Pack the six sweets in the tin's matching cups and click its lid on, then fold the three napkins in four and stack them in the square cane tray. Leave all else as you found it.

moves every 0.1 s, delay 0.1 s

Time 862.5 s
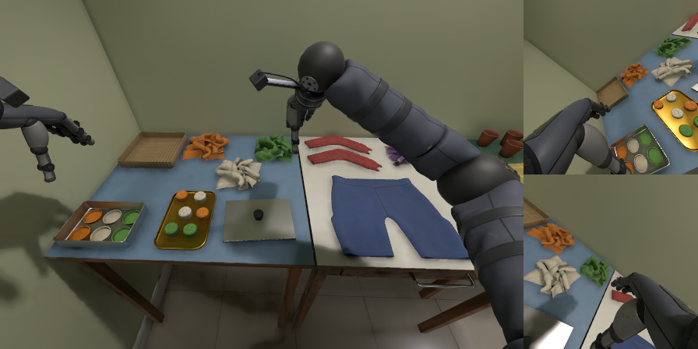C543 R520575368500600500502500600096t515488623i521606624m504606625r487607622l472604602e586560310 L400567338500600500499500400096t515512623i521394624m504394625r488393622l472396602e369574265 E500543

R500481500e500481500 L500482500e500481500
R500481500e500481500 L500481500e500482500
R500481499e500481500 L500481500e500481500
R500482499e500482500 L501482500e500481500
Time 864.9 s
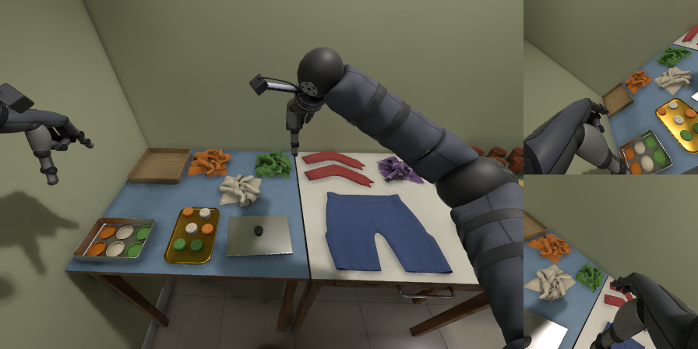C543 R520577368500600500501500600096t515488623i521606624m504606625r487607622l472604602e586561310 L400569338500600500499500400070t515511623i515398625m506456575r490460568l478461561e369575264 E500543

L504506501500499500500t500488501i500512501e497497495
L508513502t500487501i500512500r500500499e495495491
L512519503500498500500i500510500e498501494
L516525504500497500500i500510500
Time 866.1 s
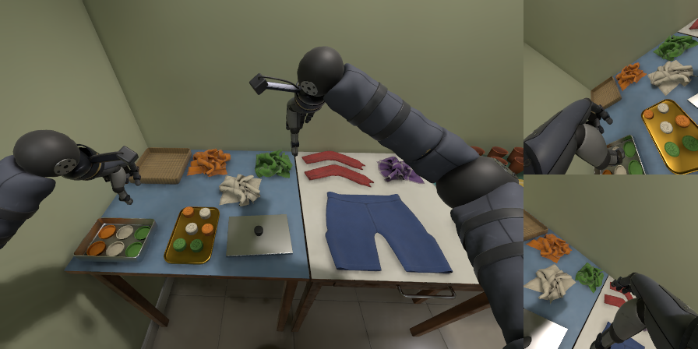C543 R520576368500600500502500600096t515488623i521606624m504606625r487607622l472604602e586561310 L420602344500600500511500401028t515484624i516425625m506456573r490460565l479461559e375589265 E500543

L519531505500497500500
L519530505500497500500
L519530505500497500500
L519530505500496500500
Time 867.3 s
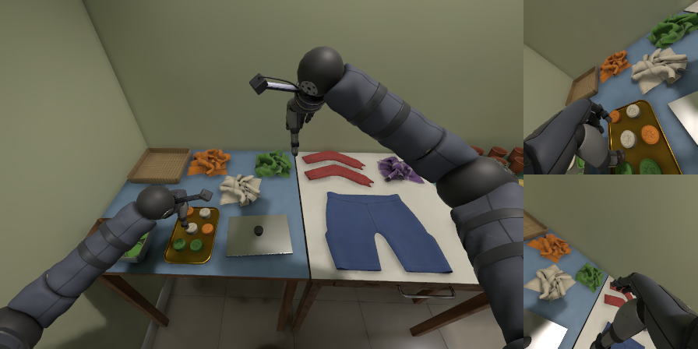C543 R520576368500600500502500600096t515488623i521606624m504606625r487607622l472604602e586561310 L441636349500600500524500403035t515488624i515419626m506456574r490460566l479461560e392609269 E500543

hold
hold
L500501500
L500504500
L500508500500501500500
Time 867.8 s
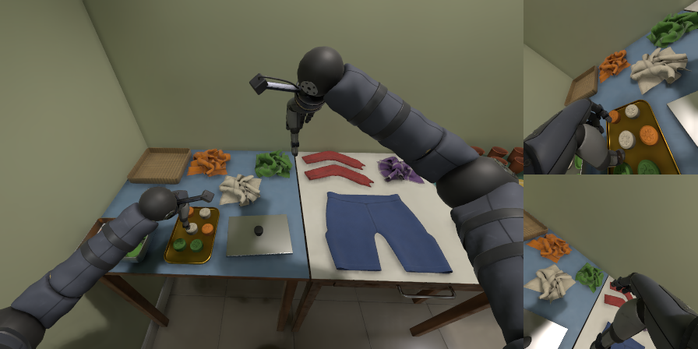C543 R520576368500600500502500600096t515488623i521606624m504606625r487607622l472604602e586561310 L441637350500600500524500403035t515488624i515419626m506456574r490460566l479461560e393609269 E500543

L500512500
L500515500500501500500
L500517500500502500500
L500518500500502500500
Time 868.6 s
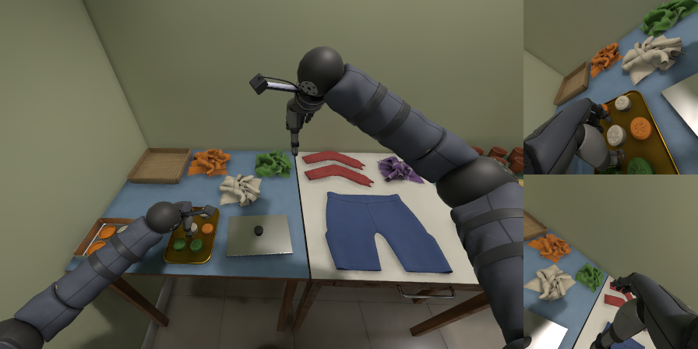C543 R520576368500600500502500600096t515488623i521606624m504606625r487607622l472604602e586561310 L441650350500600500520500402035t515488624i515419626m506456574r490460566l479461560e393612265 E500543

L500505500
hold
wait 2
Lt500494500i500505500
hold
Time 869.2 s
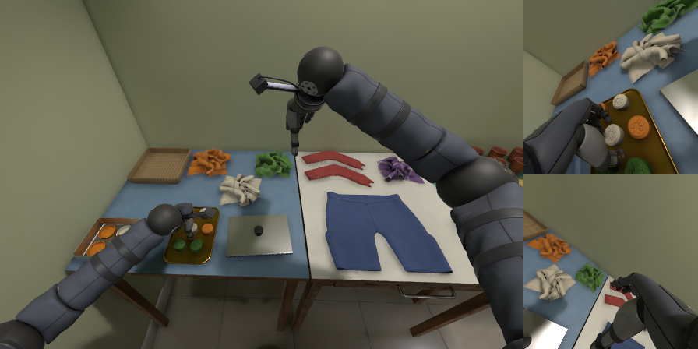C543 R520576368500600500502500600096t515488623i521606624m504606625r487607622l472604602e586561310 L441652350500600500520500402035t515488624i515419626m506456574r490460566l479461560e393612265 E500543

hold
Lt500496500i500506500
Lt500496500i500506500
Li500506500
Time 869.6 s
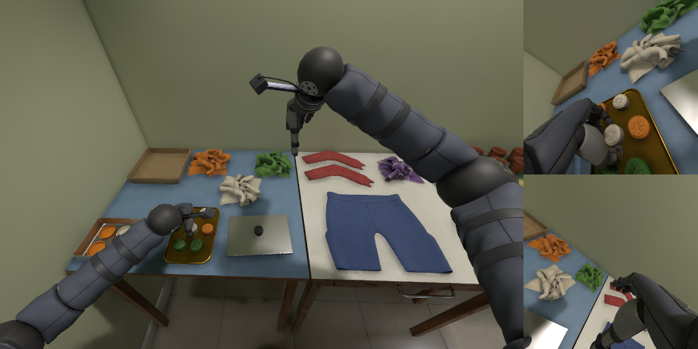C543 R520576368500600500502500600096t515488623i521606624m504606625r487607622l472604602e586561310 L441652350500600500520500402025t515481624i515425626m506456574r490460566l479461560e393612264 E500543

Lt500496500i500507500
Lt500496500i500507500
Lt500499500i500503499
Lt500495499i501506498m500500499r500500499l500500499
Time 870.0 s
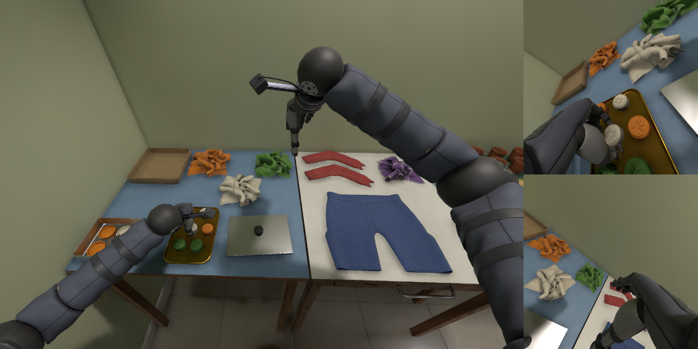C543 R520576368500600500502500600096t515488623i521606624m504606625r487607622l472604602e586561310 L441652350500600500520500402021t515479625i515430626m506456574r490460566l479461560e393612265 E500543

Lt500494499i501507498m500500497r500500497l501500497
Lt500492499
Lm500500497r500500497
Lt500493499m500500497r500500497l500500498
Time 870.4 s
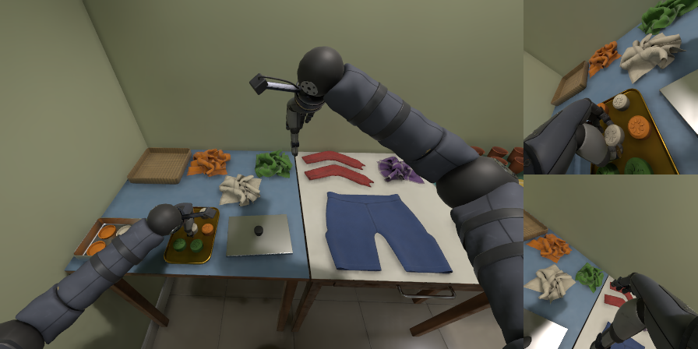C543 R520576368500600500502500600096t515488623i521606624m504606625r487607622l472604602e586561310 L441652350500600500520500402020t515479625i515431625m506456571r490460563l479461557e393612265 E500543

Lm500500497
hold
Lt501494499m500500497r500499498l500499498
hold
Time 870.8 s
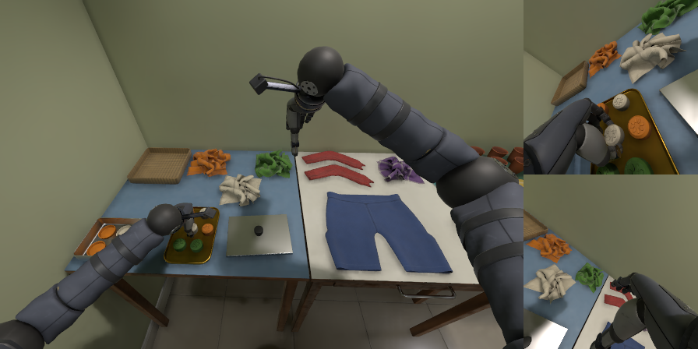C543 R520576368500600500502500600096t515488623i521606624m504606625r487607622l472604602e586561310 L441652350500600500520500402020t515479625i515431625m506456568r490460561l479461555e393612265 E500543

hold
L500496500
L500491500
L500483500
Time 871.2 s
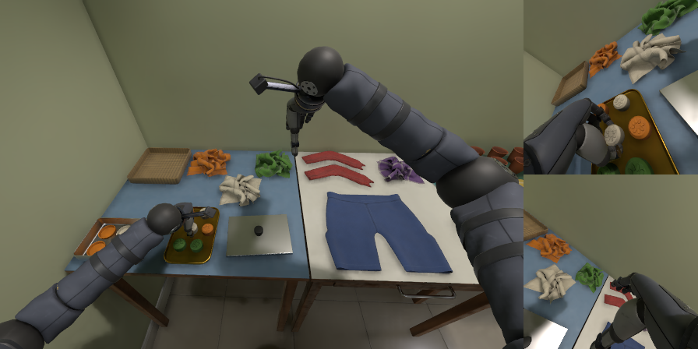C543 R520576368500600500502500600096t515488623i521606624m504606625r487607622l472604602e586561310 L441650350500600500520500402020t515479625i515431625m506456566r490459559l478460554e393612265 E500543

L500476499e494491507
L496470499
L490470499
L483479500500496500500
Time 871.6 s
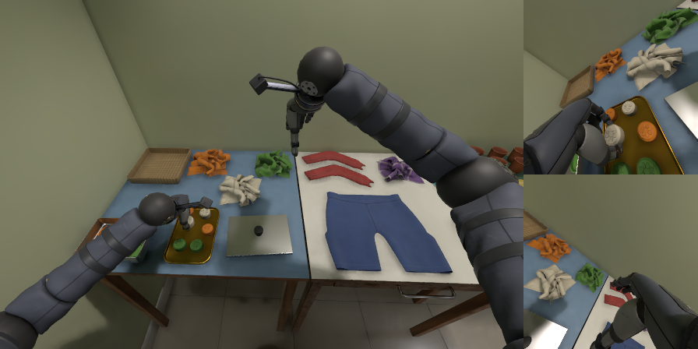C543 R520577368500600500501500600096t515488623i521606624m504606625r487607622l472604602e586561310 L439638349500600500520500402020t515479625i515431625m506456566r490459559l478460554e390608267 E500543

L476490499500491500500
L470496499500489500500
L466499499500490500500
L465500498500490500500
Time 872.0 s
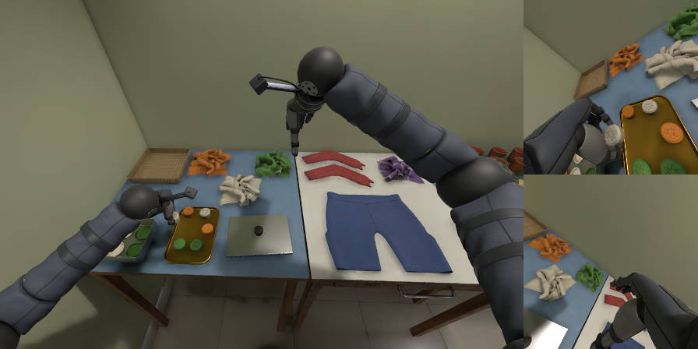C543 R520577368500600500501500600096t515488623i521606624m504606625r487607622l472604602e586561310 L426635349500600500534500406020t515479625i515431625m506456566r490459559l478460554e385605264 E500543

L465500498500489500500
L465500499500489500500
L465500499500490500500
L465499499500490500500
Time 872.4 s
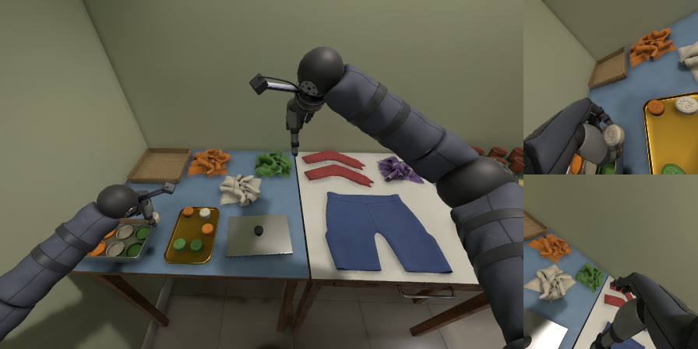C543 R520577368500600500501500600096t515488623i521606624m504606625r487607622l472604602e586561310 L411635349500600500549500413020t515479625i515431625m506456566r490459559l478460554e380602259 E500543

L465500498500489500500e489489492
L465500498500489501500
L465500499500490501500
L467500499500490500500
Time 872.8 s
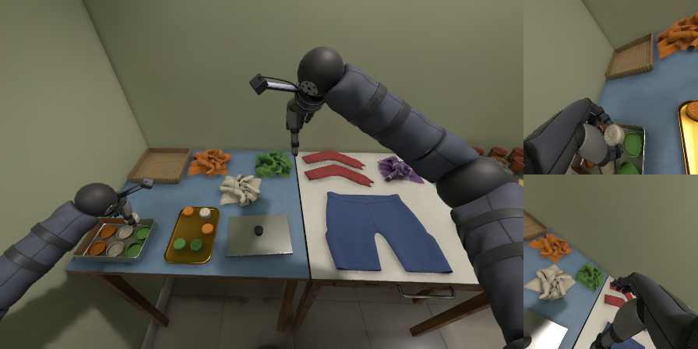C543 R520576368500600500502500600096t515488623i521606624m504606625r487607622l472604602e586561310 L395635348500600500562500422020t515479625i515431625m506456566r490459559l478460554e376597256 E500543

L471501499500490500500
L480508499500493500500
L489513499
L496512499
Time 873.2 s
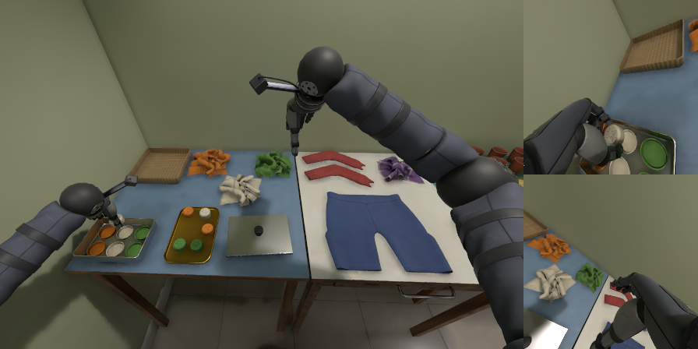C543 R520576368500600500502500600096t515488623i521606624m504606625r487607622l472604602e586561310 L386638348500600500570500428020t515479625i515431625m506456566r490459559l478460554e375597254 E500543

L499508500
hold
L501501500
hold
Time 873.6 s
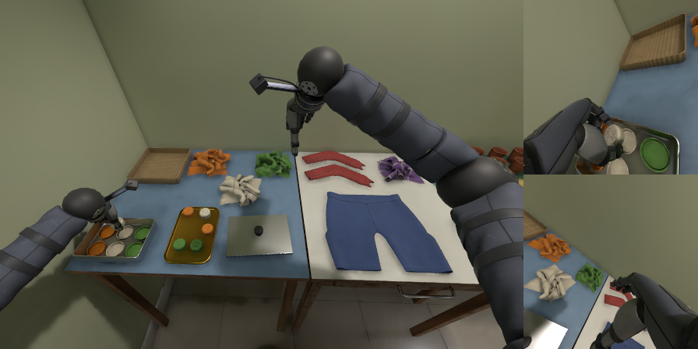C543 R520576368500600500502500600096t515488623i521606624m504606625r487607622l472604602e586561310 L385641348500600500570500428020t515479625i515431625m506456566r490459559l478460554e375597253 E500543

hold
L500501500
L500503500500499500500
L501506499500497500500
L501508499500496500500
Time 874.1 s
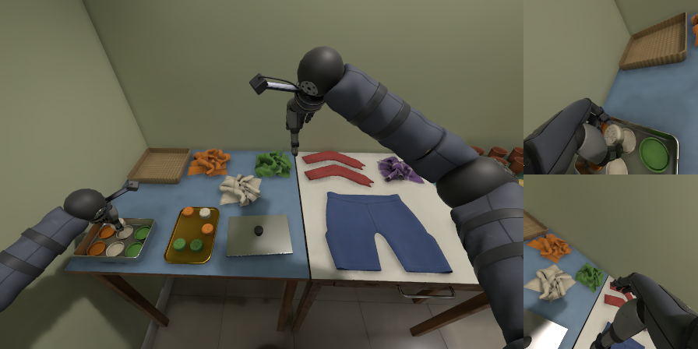C543 R520576368500600500501500600096t515488623i521606624m504606625r487607622l472604602e586561310 L385642348500600500571500430020t515479625i515431625m506456566r490459559l478460554e376598253 E500543

L500510500500495500500
L500511500500494500500
L500512500500494500500
L500512499500494500500
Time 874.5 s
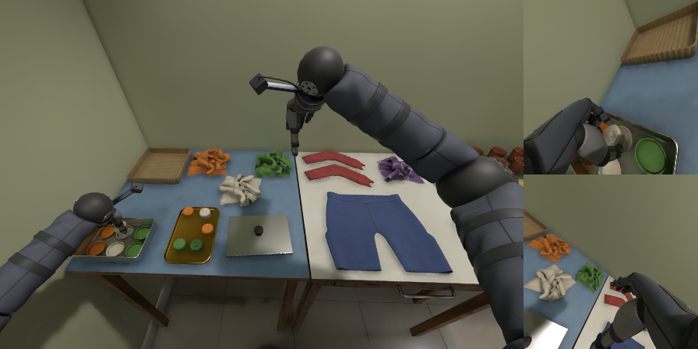C543 R520576368500600500501500600096t515488623i521606624m504606625r487607622l472604602e586561310 L385647348500600500577500436020t515479625i515431625m506456566r490459559l478460554e379602254 E500543

L501510499500495501500
L501507499500496501500
L500504500500497500500
L500503500
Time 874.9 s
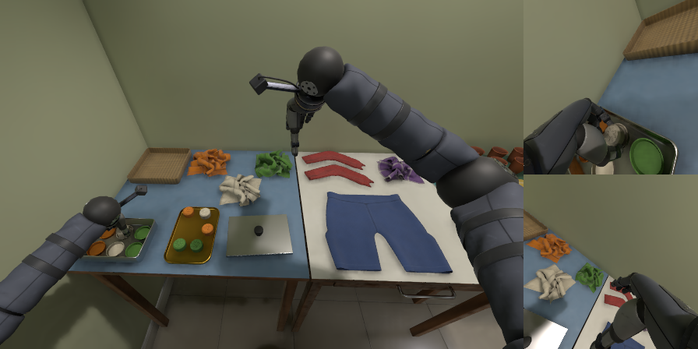C543 R520576368500600500502500600096t515488623i521606624m504606625r487607622l472604602e586561310 L386651347500600500581500441020t515479625i515431625m506456566r490459559l478460554e381604255 E500543

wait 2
Lt500497499i500503499
Lt500501500i500501500
Lt500502500i500498500
Lt500503500i500497500
Lt500503500i500495500
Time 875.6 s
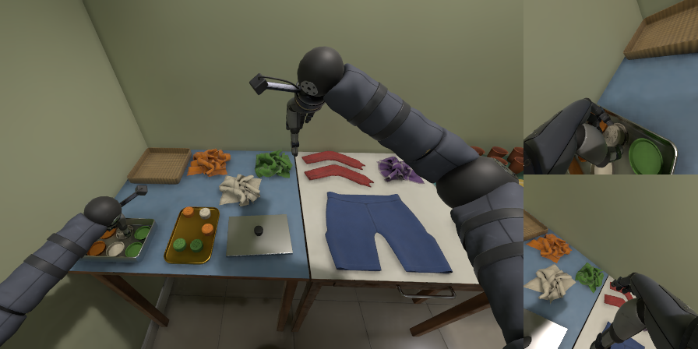C543 R520576368500600500502500600096t515488623i521606624m504606625r487607622l472604602e586561310 L386651348500600500581500441022t515481625i515430625m506456566r490459559l478460554e381604255 E500543

Lt500504500i500495500
Li500495500
Li500498500
L500500500
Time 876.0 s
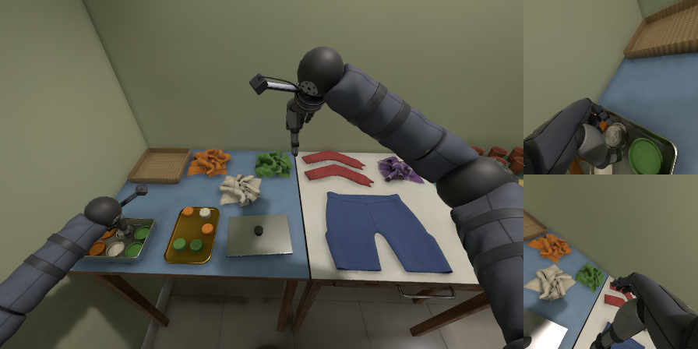C543 R520576368500600500502500600096t515488623i521606624m504606625r487607622l472604602e586561310 L386651348500600500581500441029t515485625i515424625m506456567r490459560l478460554e381604255 E500543

Li500501500
Lt500499500i500499500m500500501r500500501l500500501
hold
Li500499500
L500498500
L500496500
L500493500t500499500m500500502r500500501l500501501
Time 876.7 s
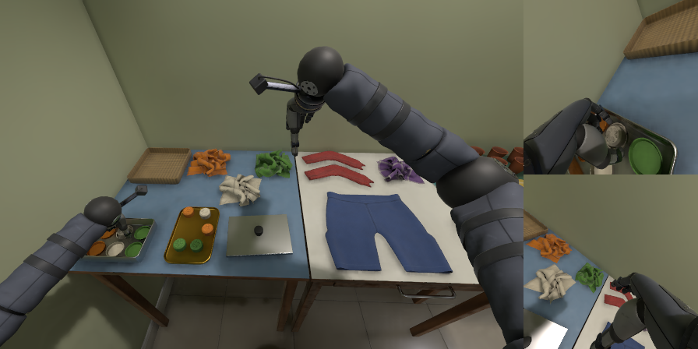C543 R520576368500600500502500600096t515488623i521606624m504606625r487607622l472604602e586561310 L386650348500600500581500441029t515484625i515424625m506456567r490459560l478460555e381604255 E500543

L500489500m500500504r500500502l501501502
L500485500t500499500m500500505r500501503l501501504
L500482500t500499500m500500505r500501503
L500482500r500500502l500500502
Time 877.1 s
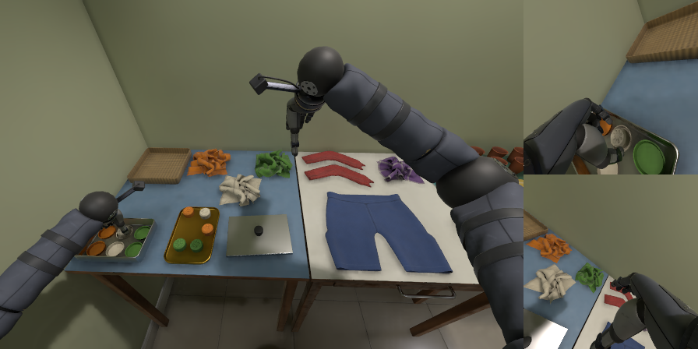C543 R520576368500600500501500600096t515488623i521606624m504606625r487607622l472604602e586561310 L385644348500600500581500441028t515483625i515424625m506456572r490460563l479461558e380602256 E500543

L500486500r500500502l500500501
L501492500m500500501l500500501e497495502
L500497500r500500502
hold
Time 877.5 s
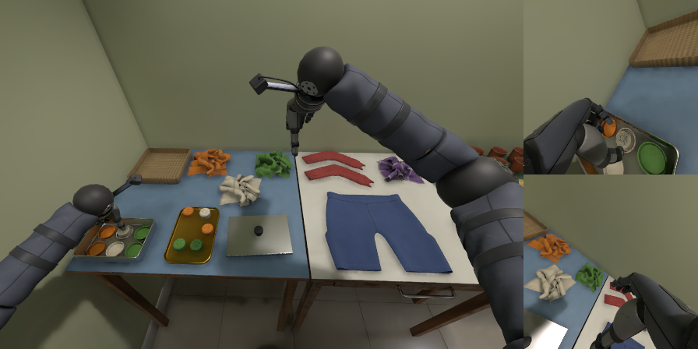C543 R520576368500600500501500600096t515488623i521606624m504606625r487607622l472604602e586561310 L386640348500600500581500441028t515483625i515424625m506456574r490460565l479461559e379601256 E500543

hold
L504500501500501500500
L510499502500503500500
L519499505500506500500
L527499508500508500500
